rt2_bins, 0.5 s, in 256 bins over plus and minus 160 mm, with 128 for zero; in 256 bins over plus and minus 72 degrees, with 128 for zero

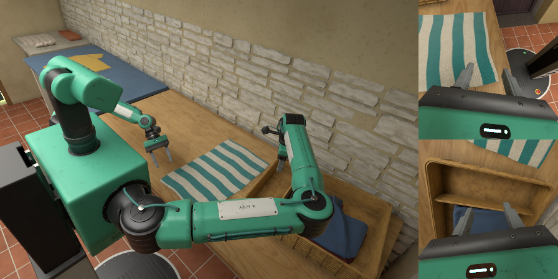R 682 -277 211, 4 2 -100, 87 49 4, 60. L 387 146 103, -13 -74 -66, -96 27 -11, 57. Base. Camera -73 -588 915, 57 55 -62, 72 -70 4

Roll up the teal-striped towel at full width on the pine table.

0 128 128 128 128 128 128 116 117 130 113 118 137 150 122 128 128 128
